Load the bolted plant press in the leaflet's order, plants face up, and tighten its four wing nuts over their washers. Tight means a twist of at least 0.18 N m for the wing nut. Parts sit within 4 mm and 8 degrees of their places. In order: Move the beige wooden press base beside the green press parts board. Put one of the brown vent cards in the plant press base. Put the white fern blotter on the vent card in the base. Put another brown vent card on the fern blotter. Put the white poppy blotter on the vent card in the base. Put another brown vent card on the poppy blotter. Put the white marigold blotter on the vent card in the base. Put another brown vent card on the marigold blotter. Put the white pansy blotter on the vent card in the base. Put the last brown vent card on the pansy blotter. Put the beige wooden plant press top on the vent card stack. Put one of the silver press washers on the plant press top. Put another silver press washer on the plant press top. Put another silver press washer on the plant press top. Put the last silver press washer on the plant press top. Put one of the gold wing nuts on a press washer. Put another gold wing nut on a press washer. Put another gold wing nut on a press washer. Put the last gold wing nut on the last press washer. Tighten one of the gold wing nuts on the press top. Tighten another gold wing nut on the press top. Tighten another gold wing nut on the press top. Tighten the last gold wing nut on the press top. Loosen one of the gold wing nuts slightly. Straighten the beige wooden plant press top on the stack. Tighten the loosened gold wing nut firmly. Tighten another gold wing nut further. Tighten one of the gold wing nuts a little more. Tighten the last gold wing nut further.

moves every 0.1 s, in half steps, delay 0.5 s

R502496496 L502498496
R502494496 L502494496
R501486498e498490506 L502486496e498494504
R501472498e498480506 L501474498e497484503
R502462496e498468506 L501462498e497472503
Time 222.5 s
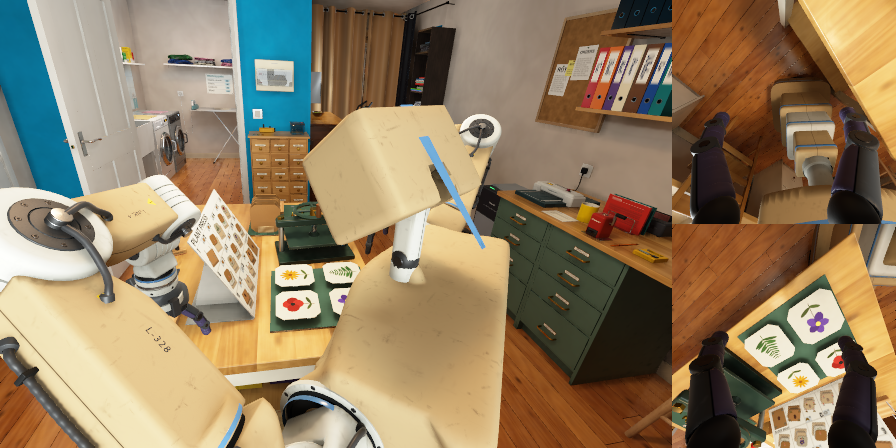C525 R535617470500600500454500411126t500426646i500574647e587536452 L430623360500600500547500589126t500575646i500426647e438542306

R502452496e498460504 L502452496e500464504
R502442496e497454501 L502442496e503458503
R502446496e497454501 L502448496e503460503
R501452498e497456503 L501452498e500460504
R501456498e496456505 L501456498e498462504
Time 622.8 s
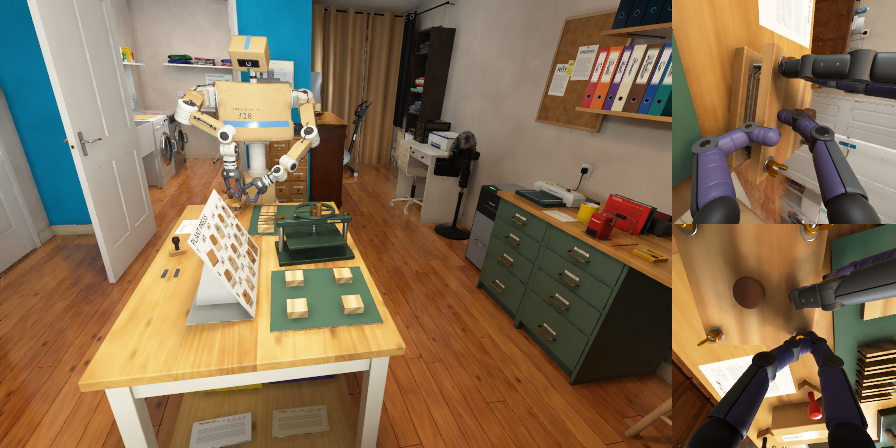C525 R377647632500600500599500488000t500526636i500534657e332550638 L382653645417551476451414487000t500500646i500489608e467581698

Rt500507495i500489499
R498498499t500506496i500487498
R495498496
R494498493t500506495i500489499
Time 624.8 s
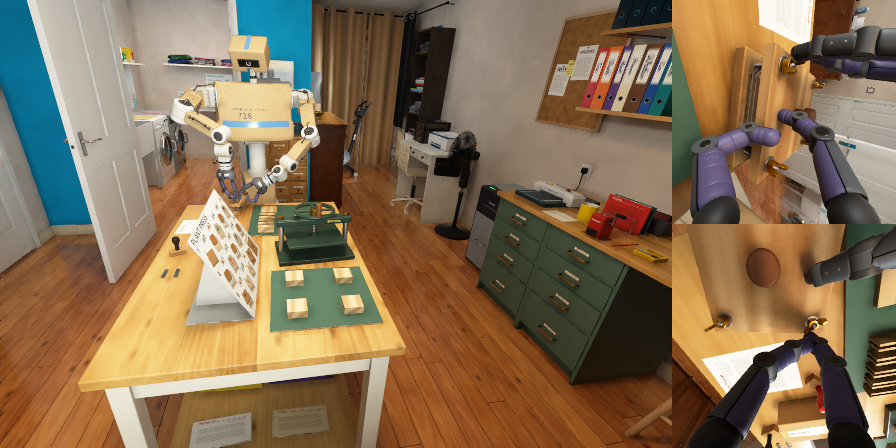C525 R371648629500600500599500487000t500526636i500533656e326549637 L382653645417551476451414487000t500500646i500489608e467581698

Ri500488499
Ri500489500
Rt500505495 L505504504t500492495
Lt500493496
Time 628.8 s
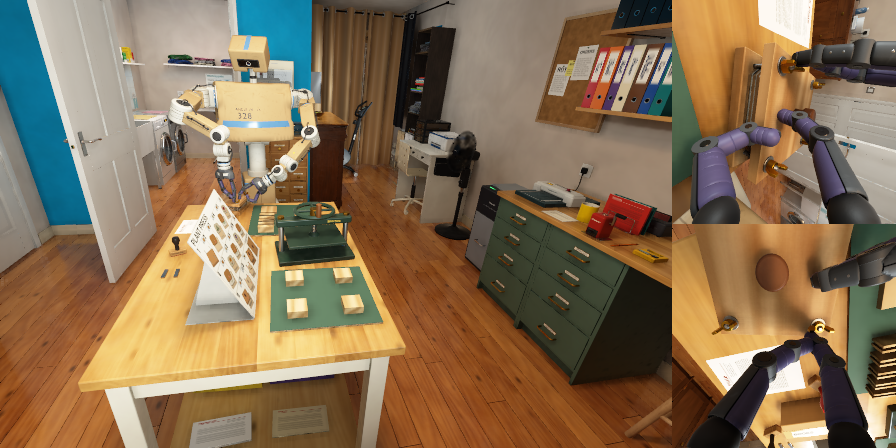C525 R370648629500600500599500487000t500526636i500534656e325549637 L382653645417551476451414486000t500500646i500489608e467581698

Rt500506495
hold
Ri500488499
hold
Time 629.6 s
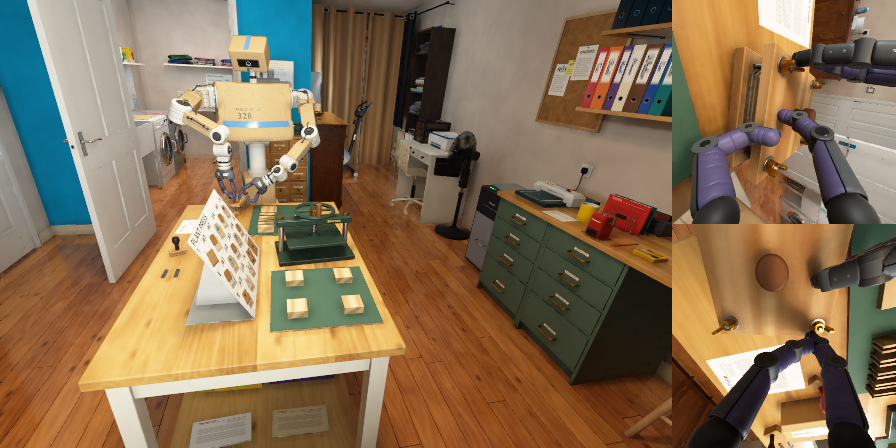C525 R370648629500600500599500487000t500527636i500534656e325549637 L382653645417551476451414486000t500500646i500489608e467581698

Rt500504495
Ri500487500
hold
hold
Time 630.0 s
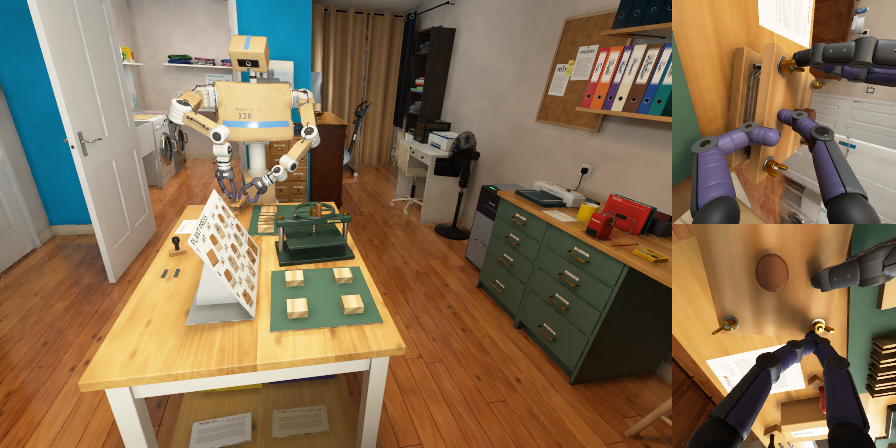C525 R370648629500600500599500487000t500528636i500535655e325549637 L382653645417551476451414486000t500500646i500489608e467581698

hold
Ri500488499
R499496502
R499484502500498500500 L499502502
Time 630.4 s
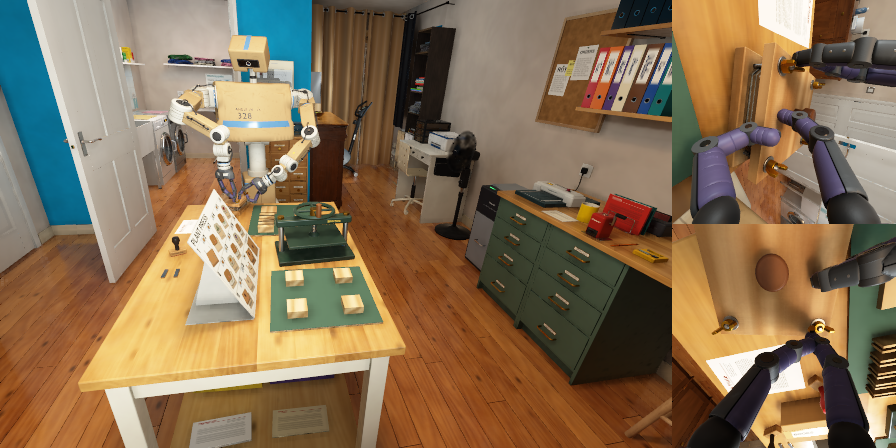C525 R370648629500600500599500487000t500527636i500534656e325549637 L382653645417551476451414486000t500500646i500489608e467581698

R495472502 L499508502
R471460503t500506496 L498512504t500499499
R440458504 L498514504t500498499
R407470505502500501500
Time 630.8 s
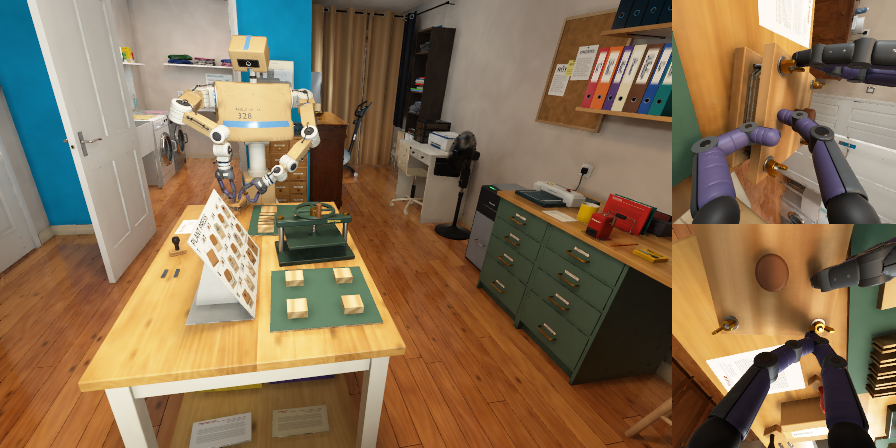C525 R370648629500600500599500487000t500527636i500534656e325549637 L382653645417551476451414486000t500500646i500489608e467581698

R390490505t500505495
R403512505 Lt500493498
R436528504i500488500
R469534502t500505495 Lt500492497
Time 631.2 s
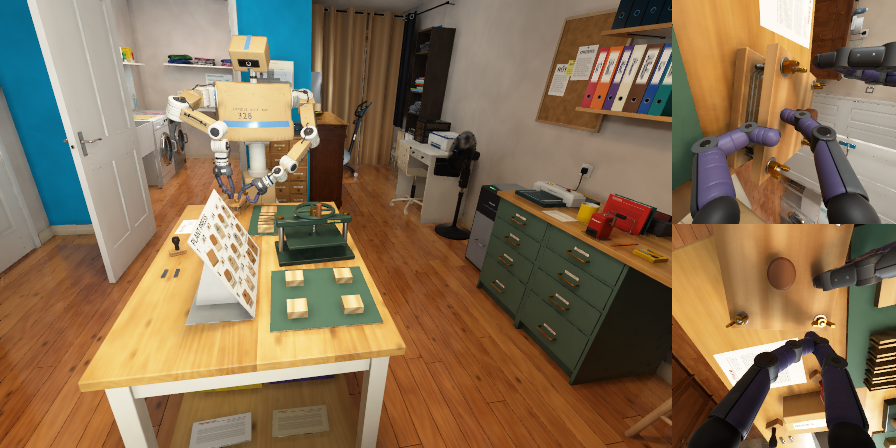C525 R364641630500600499599500488000t500527636i500534656e318545636 L382654645417551476451414487000t500505648i500489608e466581698

R490530503e502512501 L498508504t500491497
R499518502i500488499 Lt500490496
Ri500486498
Ri500488499 Lt500489496
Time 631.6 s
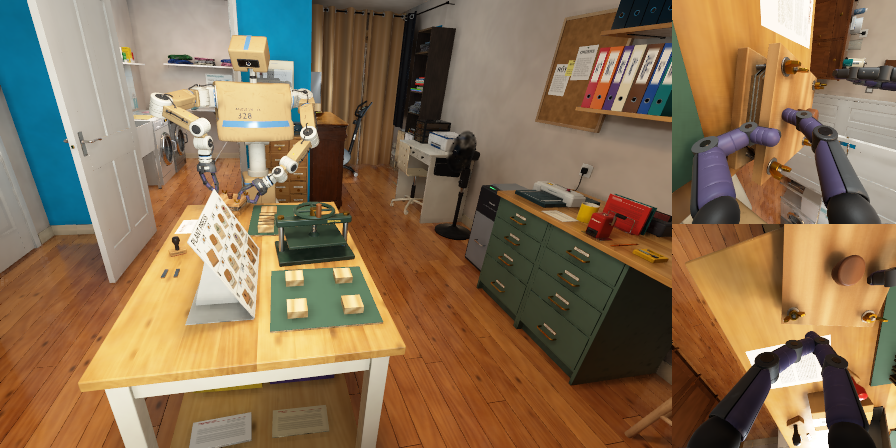C525 R347641630500600500599500488000t500527636i500534656e303544638 L382654645417550476451414487000t500505648i500489608e466582698

Ri500489499 Lt500488495
Lt500487495
Rt500506496 Lt500486494
hold
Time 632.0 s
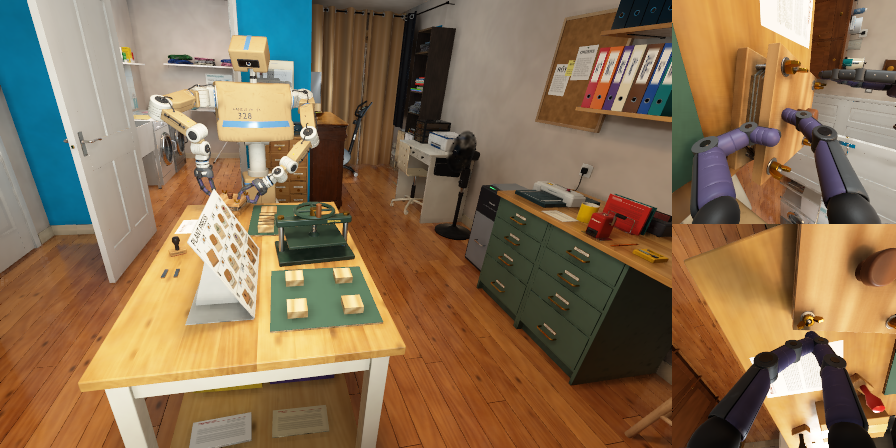C525 R344647630500600500599500488000t500527636i500534656e301547639 L382654645417550476452414487000t500505648i500489608e466582698

Lt500486494
R501498503t500505495 Lt500486493
R504498506 Lt500486493
R506498511i500488500 Lt500485493
R506498511t500505495
R509498510 Lt500485492
R510498508i500488499 Lt500485492
R510496508
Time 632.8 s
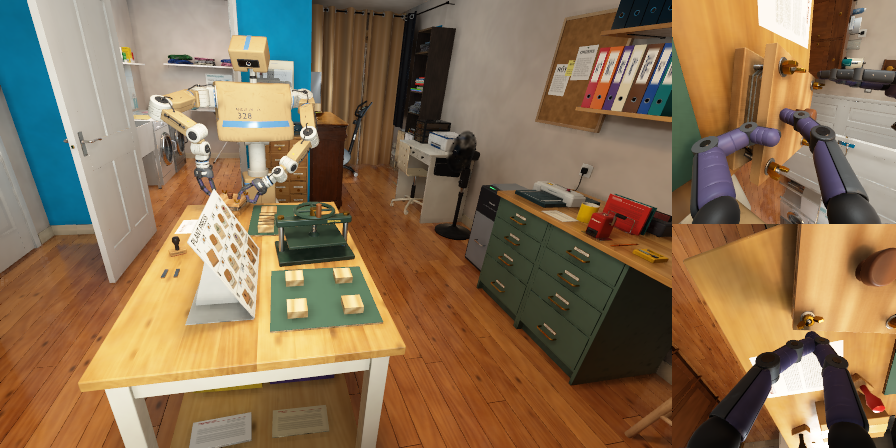C525 R345647630500600500599500488000t500528636i500535656e301547639 L382654645417550476452413487000t500502647i500489608e466582698

R507496509 Lt500484492
R506498511 Lt500484491
R505498513t500506496i500488499
R504498512
